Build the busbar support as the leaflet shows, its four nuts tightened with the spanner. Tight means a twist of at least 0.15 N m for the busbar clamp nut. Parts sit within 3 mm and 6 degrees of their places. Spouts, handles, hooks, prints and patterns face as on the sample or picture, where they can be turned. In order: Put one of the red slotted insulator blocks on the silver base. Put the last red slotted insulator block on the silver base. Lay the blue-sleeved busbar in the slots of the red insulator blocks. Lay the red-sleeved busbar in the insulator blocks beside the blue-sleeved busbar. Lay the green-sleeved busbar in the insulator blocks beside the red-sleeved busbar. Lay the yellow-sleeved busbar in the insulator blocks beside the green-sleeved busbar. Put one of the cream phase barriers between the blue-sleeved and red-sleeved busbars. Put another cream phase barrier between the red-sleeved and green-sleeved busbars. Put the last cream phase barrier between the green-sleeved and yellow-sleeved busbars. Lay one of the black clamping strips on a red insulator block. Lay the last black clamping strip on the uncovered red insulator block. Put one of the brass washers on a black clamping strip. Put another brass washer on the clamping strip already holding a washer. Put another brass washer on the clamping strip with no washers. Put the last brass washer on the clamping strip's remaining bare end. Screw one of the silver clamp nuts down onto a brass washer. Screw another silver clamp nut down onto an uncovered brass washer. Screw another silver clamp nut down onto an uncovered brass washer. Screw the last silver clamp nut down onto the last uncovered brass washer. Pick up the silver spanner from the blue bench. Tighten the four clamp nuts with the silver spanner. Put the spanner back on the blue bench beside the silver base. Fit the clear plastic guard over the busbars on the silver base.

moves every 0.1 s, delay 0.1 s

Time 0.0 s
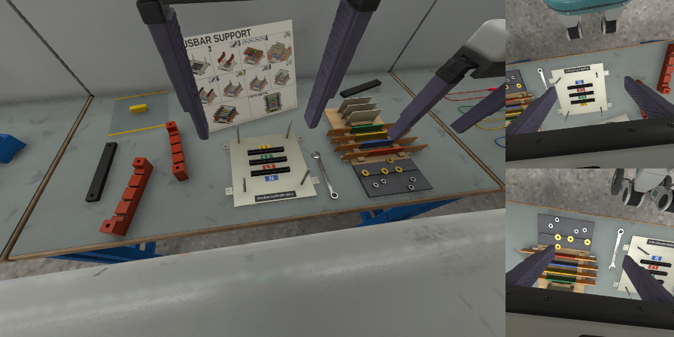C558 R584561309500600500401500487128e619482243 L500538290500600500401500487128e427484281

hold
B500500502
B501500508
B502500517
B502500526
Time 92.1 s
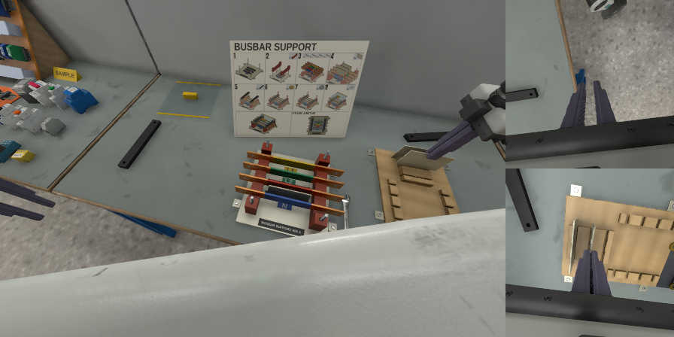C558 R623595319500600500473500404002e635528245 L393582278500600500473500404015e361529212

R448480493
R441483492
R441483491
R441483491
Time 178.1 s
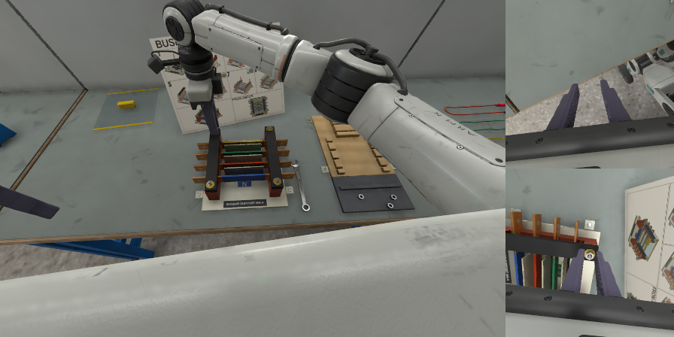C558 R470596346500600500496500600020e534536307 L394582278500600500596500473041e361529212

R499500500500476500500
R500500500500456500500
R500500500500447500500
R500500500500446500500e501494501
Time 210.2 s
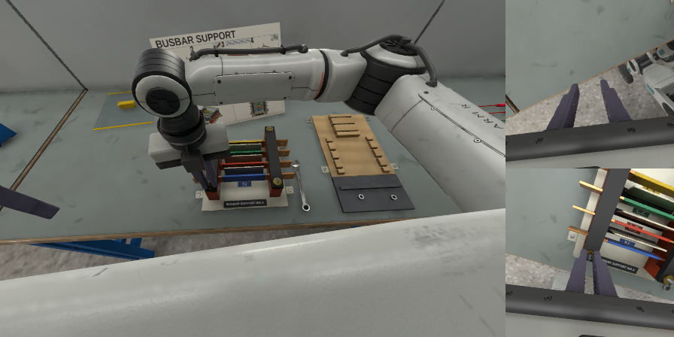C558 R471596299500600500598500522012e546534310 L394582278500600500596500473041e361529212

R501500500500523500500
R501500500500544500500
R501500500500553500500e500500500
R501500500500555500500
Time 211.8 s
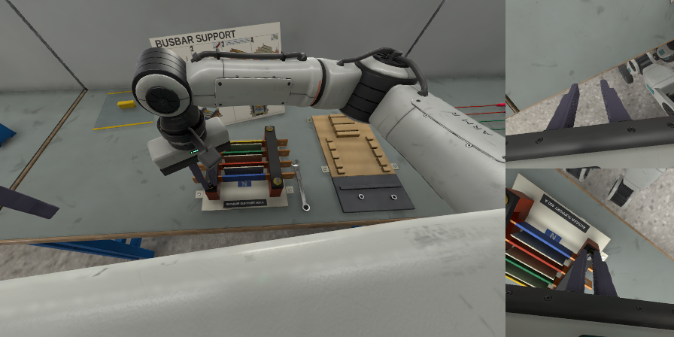C558 R471596299500600500408500461012e545538310 L394582278500600500596500473041e361529212

R501500500500555500500
R501500500500555500500
R501500500500555500500
R501500500500552500500e498504499
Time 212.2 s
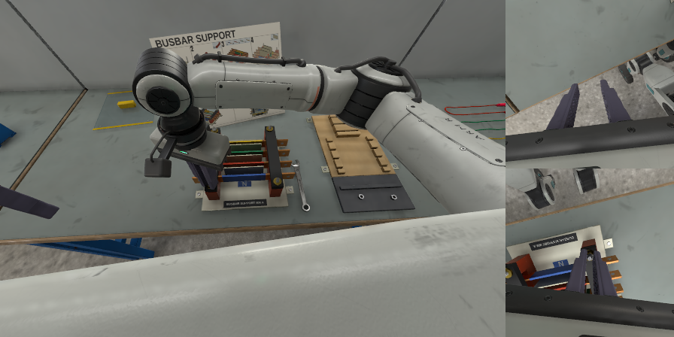C558 R472596299500600500409500542012e545541309 L394582278500600500596500473041e361529212

R501500500500532500500
R501500500500511500500
hold
hold
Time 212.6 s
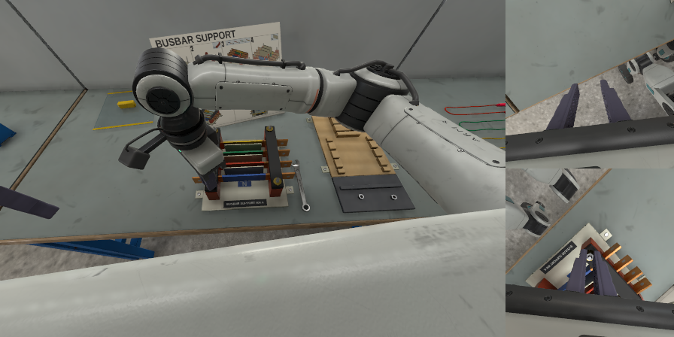C558 R472596299500600500432500574012e545542309 L394582278500600500596500473041e361529212

R501500500500500500510
R501500500500500500508
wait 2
R500500500500496500500
R499500500500476500500
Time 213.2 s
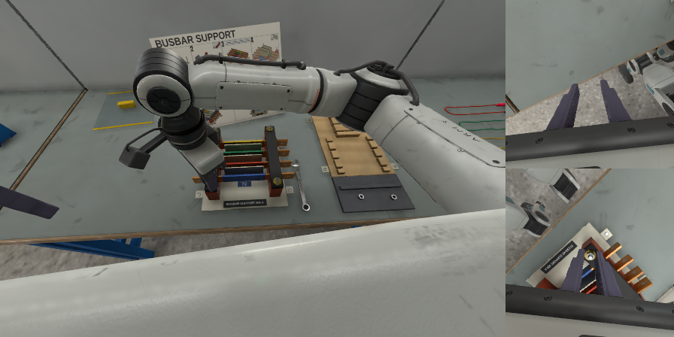C558 R472596299500600500433500574020e545542309 L394581278500600500596500473041e361529212

R499500500500454500500
R500500500500445500500
R500499500500443500500e500492501
R500499500500443500500
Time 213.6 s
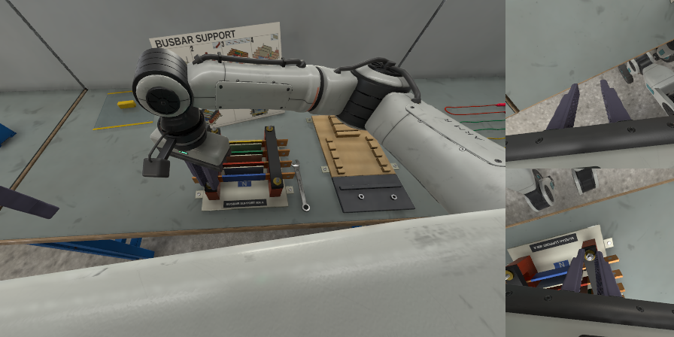C558 R472596299500600500403500525020e545541309 L394581278500600500596500473041e361529212

R500500500500443500500
R500501500500443500500
R500500500500443500500
R500500500500443500500e500493501
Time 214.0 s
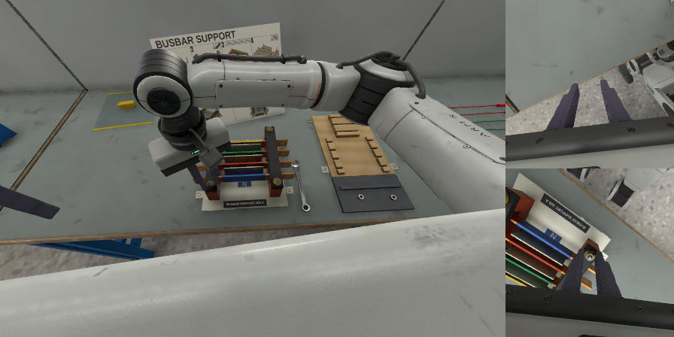C558 R472596299500600500419500442020e545539310 L394582278500600500596500473041e361529212

R500500500500443500500
R500500500500443500500
R500499500500444500500
R500500500500444500500
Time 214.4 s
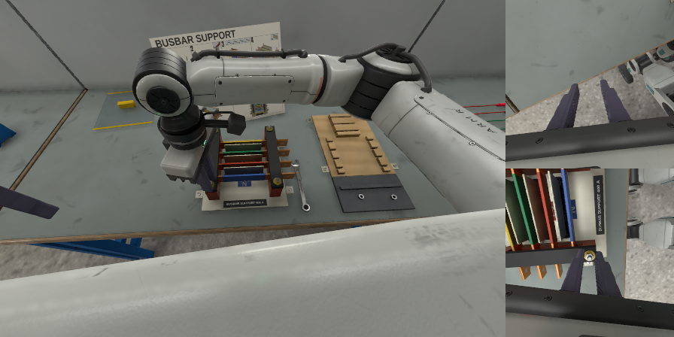C558 R472596299500600500493500400020e546536310 L394581278500600500596500473041e361529212

R500500500500443500500
R500500500501443500500e499494500
R500500500501443500500
R500500500500443500500
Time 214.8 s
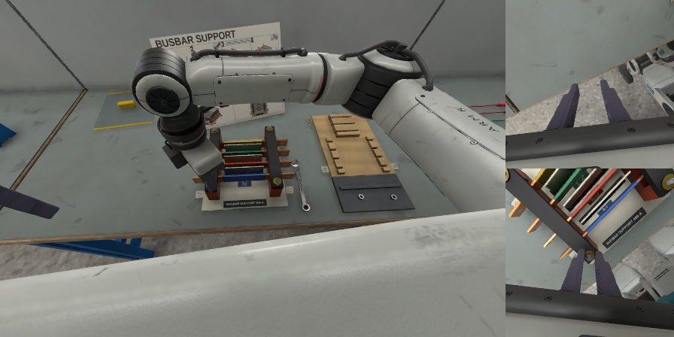C558 R472596299500600500571500430020e545536310 L394582278500600500596500473041e361529212

R500501500499443500500
R500500500500443500500
R500500500500443500500
R500500500500443500500
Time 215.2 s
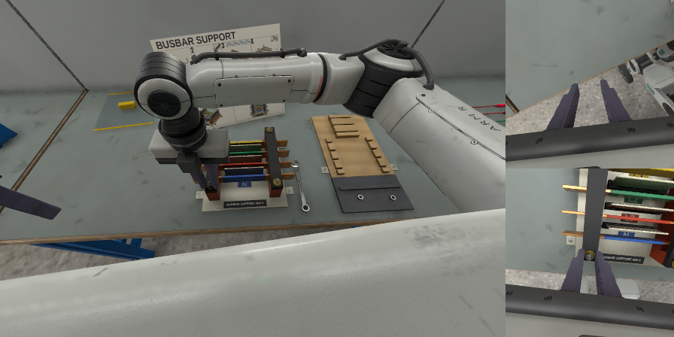C558 R472597299500600500600500499020e546535310 L394583278500600500596500473041e361529212

R500500500500443500500
R500500500500443500500
R500500500500447500486e502494501
R500500500500468500500
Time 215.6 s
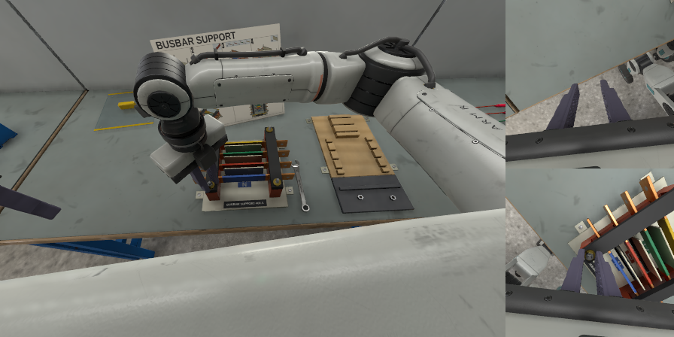C558 R472597299500600500556500583020e546535310 L394582278500600500596500473041e361529212

R500499500500489500500
hold
hold
hold
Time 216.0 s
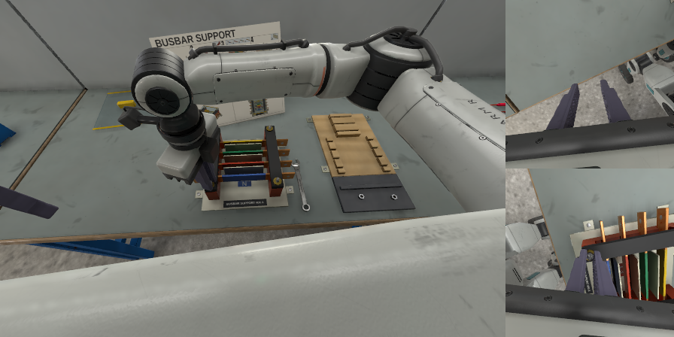C558 R472596299500600500530499596012e546532310 L394581278500600500596500473041e361529212

R500500500500505500500
R500500500500525500500
R500500500500545500500
R500500500500555500500
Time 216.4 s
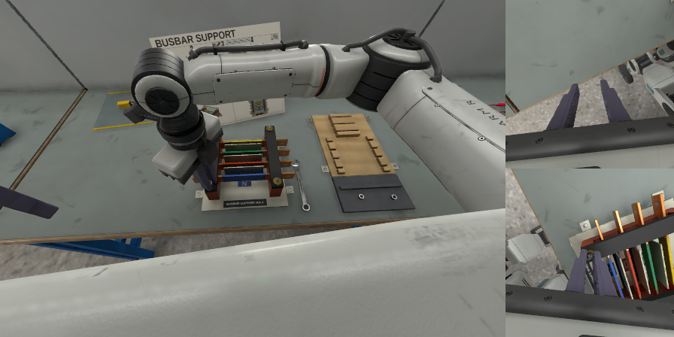C558 R472596299500600500554499584012e546532310 L394581278500600500596500473041e361529212

R500500500500557500500
R500500501500557500500
R500500501500557500500e500500500
R501500501500557500500
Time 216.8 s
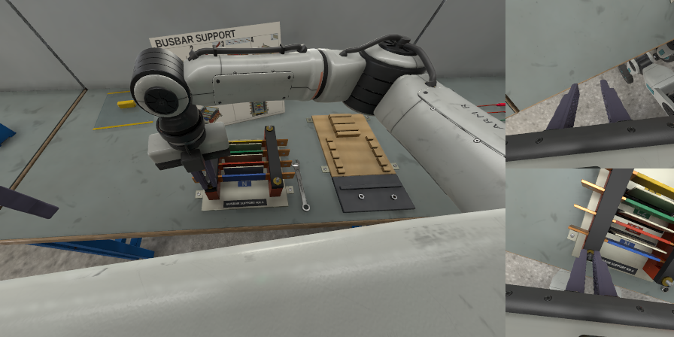C558 R471596299500600500599500514012e545534310 L394581278500600500596500473041e361529212

R501500501500557500500
R501500501500557500500
R501500501501557500500
R501500501501557500500e500500500
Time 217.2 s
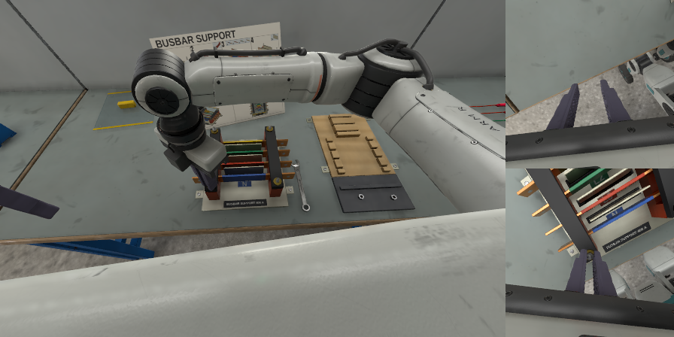C558 R471596299500600500581500441012e545535310 L394582278500600500596500473041e361529212

R501500501501557500500
R502500500501557500500
R502500500501557500500
R502500500500557500500
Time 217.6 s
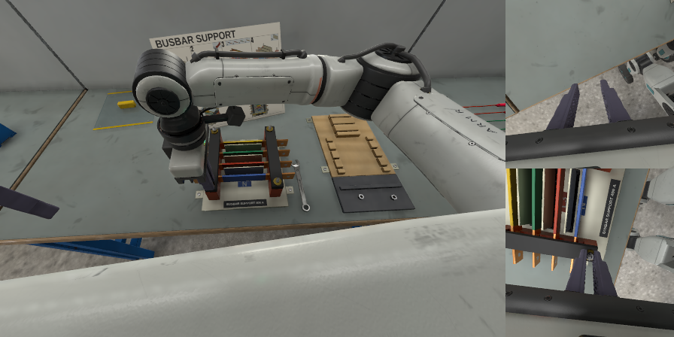C558 R471596299500600500496500400012e546537310 L394582278500600500596500473041e361529212

R502500500500556500500e500501500
R502500500500556500500
R502500500500557500500
R501500499500557500500
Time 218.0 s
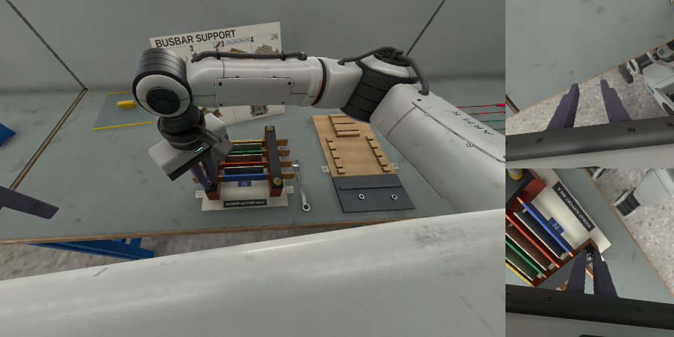C558 R471596299500600500421500438012e546538310 L394581278500600500596500473041e361529212

R501500499500557500500
R501500499500557500500e500501500
R501500499500557500500
R501500499500557500500
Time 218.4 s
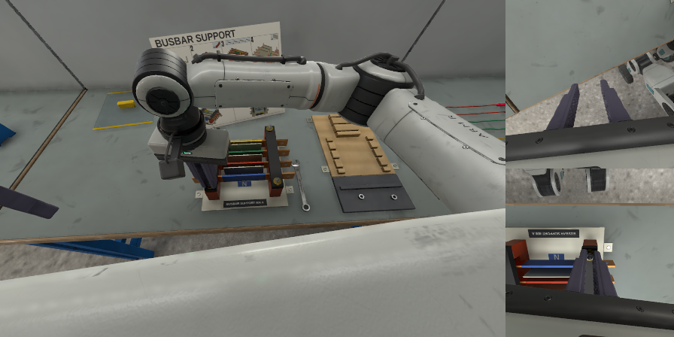C558 R471596299500600500402500521012e545539310 L394581278500600500596500473041e361529212

R501500499500553500500
R501500499500532500500
R500500499500511500500
hold
